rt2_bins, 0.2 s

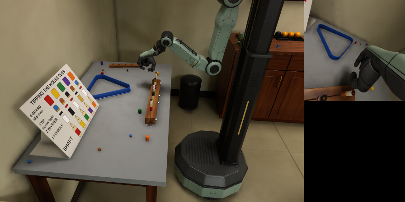R 522 24 132, 2 -1 -100, 89 -45 3, 11, tips 22 35 129, 24 77 131, 8 53 89, -13 49 79. Base. Camera 346 1323 767, 9 -83 -55, -99 -11 1

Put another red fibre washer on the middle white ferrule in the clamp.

0 149 99 122 128 129 125 230 128 128 128 128 128 128 128 128 128 128 128 128 128 128 128
